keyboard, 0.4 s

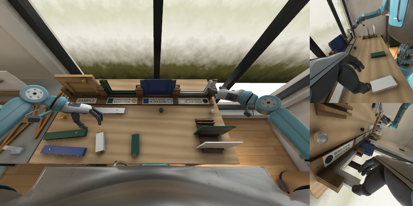R 343 435 395, 3 40 92, -100 1 3, 42, tips 15 18 124, 23 76 125, 6 75 125. L -300 469 191, 19 90 -39, -90 0 -43, 47, tips 15 -16 124, 23 -78 126, 7 -78 125. Base. Head 0 56. Camera 572, 0 83 56, 100 0 0

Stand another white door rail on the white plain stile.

R> a3 r26 s13 k10 e10 j10 middle 0 1 0 L> d6 f29 s29 k5 e8 l2
